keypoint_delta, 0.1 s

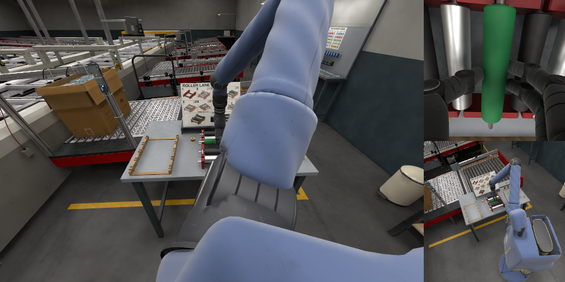R 43 558 757, 0 100 -4, 5 -4 -100, 32, tips 0 -27 175, 15 28 178, -15 28 178. Base. Head -74 37. Camera 653, 0 60 80, 100 0 0

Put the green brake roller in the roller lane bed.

R501505500500499486498500515t500526489i500477492m500476492 B500500500 E500500
